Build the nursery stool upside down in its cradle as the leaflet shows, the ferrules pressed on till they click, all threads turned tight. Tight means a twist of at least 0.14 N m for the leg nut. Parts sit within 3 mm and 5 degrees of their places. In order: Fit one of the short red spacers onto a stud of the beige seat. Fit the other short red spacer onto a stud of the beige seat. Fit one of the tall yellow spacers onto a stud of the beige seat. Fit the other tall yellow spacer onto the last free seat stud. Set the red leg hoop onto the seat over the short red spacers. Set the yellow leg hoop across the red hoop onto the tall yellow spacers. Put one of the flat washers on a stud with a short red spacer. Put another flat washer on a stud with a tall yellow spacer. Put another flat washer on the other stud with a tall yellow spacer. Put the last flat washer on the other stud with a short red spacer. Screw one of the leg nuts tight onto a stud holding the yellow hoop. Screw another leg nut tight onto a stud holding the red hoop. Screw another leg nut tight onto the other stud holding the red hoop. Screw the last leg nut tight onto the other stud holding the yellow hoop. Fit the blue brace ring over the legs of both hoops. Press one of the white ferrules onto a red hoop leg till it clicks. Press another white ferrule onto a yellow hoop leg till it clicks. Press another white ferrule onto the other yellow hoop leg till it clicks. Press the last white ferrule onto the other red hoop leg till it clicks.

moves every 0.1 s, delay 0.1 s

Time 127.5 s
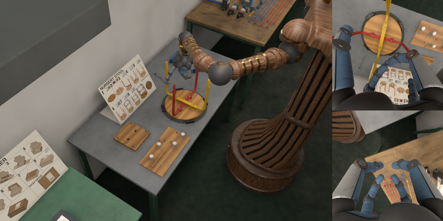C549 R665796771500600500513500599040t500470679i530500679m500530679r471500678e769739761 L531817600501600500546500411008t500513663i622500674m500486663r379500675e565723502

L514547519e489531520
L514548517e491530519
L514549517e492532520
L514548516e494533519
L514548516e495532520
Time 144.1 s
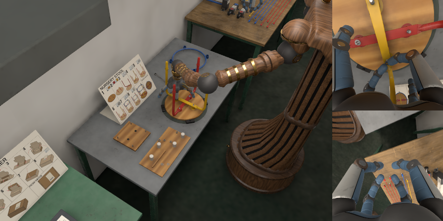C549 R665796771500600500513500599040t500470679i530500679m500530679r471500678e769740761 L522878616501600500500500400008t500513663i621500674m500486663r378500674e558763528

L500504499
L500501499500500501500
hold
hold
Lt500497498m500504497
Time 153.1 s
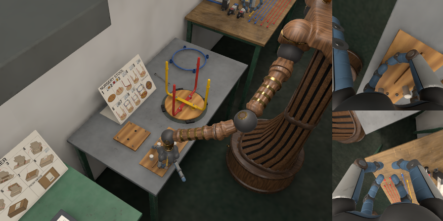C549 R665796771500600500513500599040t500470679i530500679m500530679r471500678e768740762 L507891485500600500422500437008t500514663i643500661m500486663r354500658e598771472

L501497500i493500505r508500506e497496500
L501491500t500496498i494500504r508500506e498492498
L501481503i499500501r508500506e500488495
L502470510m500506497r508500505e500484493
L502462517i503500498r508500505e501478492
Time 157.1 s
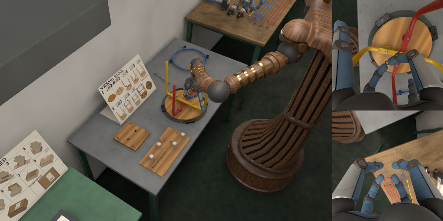C549 R665796771500600500513500599040t500470679i530500679m500530679r471500678e769740761 L550863597501600500409501459008t500514663i632500669m500486664r378500674e566752501

L503522500
L502508499501500501500
L501500499
hold
hold
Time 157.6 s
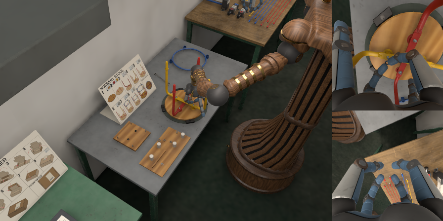C549 R665796771500600500513500599040t500470679i530500679m500530679r471500678e769740761 L552873597501600500409501459008t500514663i632500669m500486664r378500674e567759503

hold
hold
L500500499
L500500498
Lt500497498m500507495
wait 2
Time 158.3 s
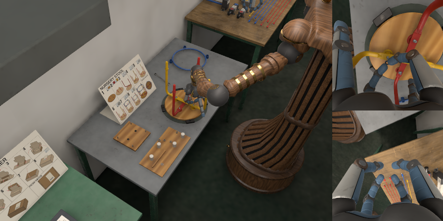C549 R665796771500600500513500599040t500470679i530500679m500530679r471500678e769740762 L551873597500600500409500459008t500514663i632500669m500486664r378500674e567759503

L500506500
L500513500
L501513500
L501509499
L501508499
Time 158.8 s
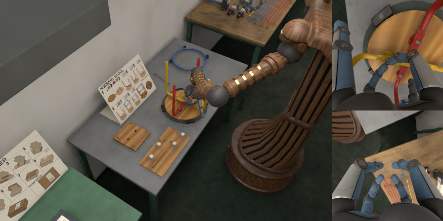C549 R665796771500600500513500599040t500470679i530500679m500530679r471500678e769740762 L551878597501600500409501459008t500514664i632500669m500487663r378500674e567762504

L501507499
L500504500
hold
L501499499
hold
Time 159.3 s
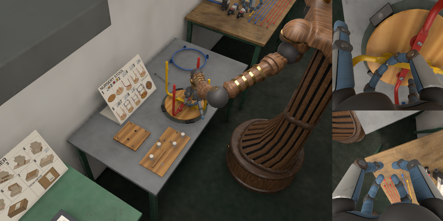C549 R665796771500600500513500599040t500470679i530500679m500530679r471500678e769740762 L551880597501600500409501459008t500514664i632500669m500487663r378500674e567764505

hold
hold
Lt500498499m500503498
Lt500500499m500501500
Lt500501500m500499500
Lt500502500m500498500
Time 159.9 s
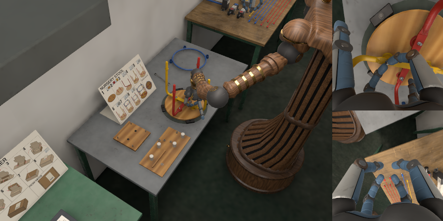C549 R665796771500600500513500599040t500470679i530500679m500530679r471500678e769740762 L551880597500600500409500459008t500514664i632500669m500487664r378500674e567764504

Lt500503500m500497500
Lt500506500i507500495m500493500r488500493
Li510500492r484500490
Li510500492r484500489
Lt500501499i509500493m500498500r487500490
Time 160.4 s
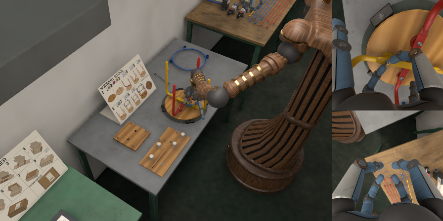C549 R665796771500600500513500599040t500470679i530500679m500530679r471500678e769740762 L551880597500600500409500459021t500521664i638500665m500480663r366500667e567764504

Li505500496r491500493
L500493499i504500496r494500495
L500482499
L498470499
L494461498e495474497
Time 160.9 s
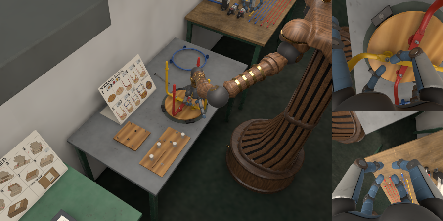C549 R665796771500600500513500599040t500470679i530500679m500530679r471500678e769740762 L551875597500600500409500459022t500521663i645500659m500479663r355500658e567762503

L491455498i501500499e495469496
L490452498e496469497
L488450497
L487449497
L487449497
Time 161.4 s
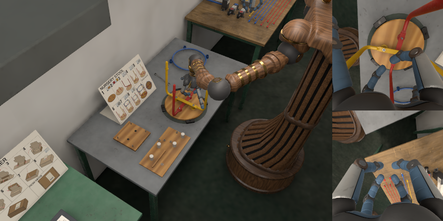C549 R665796771500600500513500599040t500470679i530500679m500530679r471500678e768740762 L545849596500600500409500459022t500521663i646500657m500479663r355500658e566745500

L488449497e499468498
Re498500501 L487449496e500468499
L486450496500499500500e502471498
L486451493500498499500e503475498
L484451490500497499500e505475496
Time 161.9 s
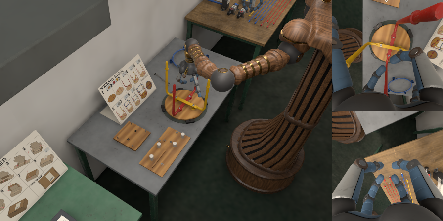C549 R665796771500600500513500599040t500470679i530500679m500530679r471500678e769740762 L538821594500600500409500458022t500521663i646500657m500479663r355500658e567728497

L481454485500495500500e507475494
L480458477499493500500e509478492
L478467469500490500500e512484487
L476480461500487499500e514492483
L476493455500484499500e515498481
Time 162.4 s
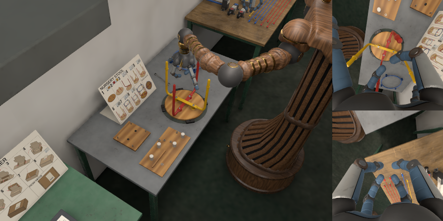C549 R665796771500600500513500599040t500470679i530500679m500530679r471500678e769740762 L527799582500600500416500446022t500521663i646500657m500479663r355500658e573715491

L478504453500483500500e515502481
L480511453500484500500e514506482
L481515453499484500500e512510484
L481516453499483501500e511510486
L481515454499483501500e511509487
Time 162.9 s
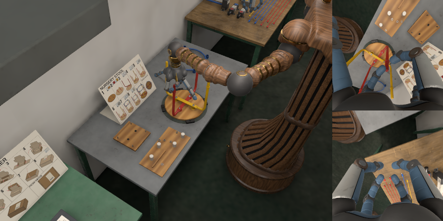C549 R665795771500600500513500599040t500470679i530500679m500530679r471500678e769740762 L514803557501600500437501422022t500521663i646500657m500479663r355500658e582717480

L483516454500484501500e509511489
L484519455500485501500e508513490
L485523456499486501500e508514491
L487527458499488501500e506516493
L489529460499490500500e505518494
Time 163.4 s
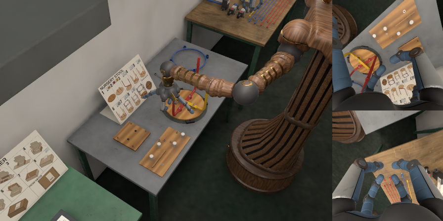C549 R665796771500600500513500599040t500470679i530500679m500530679r471500678e768740762 L505815531501600501462501407022t500521663i646500657m500479663r355500658e588723472

L491533462500491500500e504520495
L492536464500492501500e503522496
L494538466499494501500e502523498
L496540469499496501500e502525499
L497542471499496501500e502526500
